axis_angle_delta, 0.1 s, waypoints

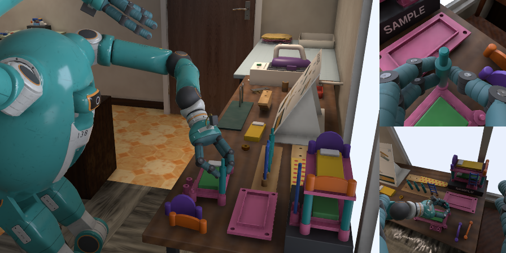R 404 -237 484, 83 24 -50, 24 -97 -8, 126, tips 0 -75 146, 12 74 147, -12 74 147. L 569 -172 94, 45 -63 -63, -82 -57 -1, 9, tips 0 14 144, 12 -13 146, -12 -10 146. Base. Camera 611 -1115 599, -12 92 -37, 99 13 -1

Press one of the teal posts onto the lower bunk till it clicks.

right position: 0.0 0.0 0.1; rotation: -0.11 0.98 0.17 0.2
left position: 0.0 0.0 -1.0; rotation: -0.65 -0.76 -0.01 0.9; gripper: 0.0; thumb: 0.0 -2.6 -1.4; index: 0.0 2.4 -1.3; middle: 0.0 2.0 -1.1
base: 0.0 -0.1 0.0
